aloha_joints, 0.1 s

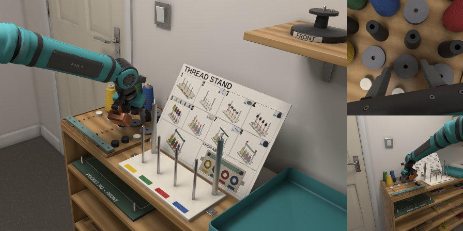R joints 15 2 113 13 46 147, 710 -134 36, 37 7 -93, 18 -98 0, 62. Camera -222 -841 648, 77 44 -46, 52 -86 4
[0.259, 0.035, 1.965, 0.228, 0.801, 2.571, 0.57]

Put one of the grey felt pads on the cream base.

[0.259, 0.041, 1.979, 0.233, 0.780, 2.565, 0.57]
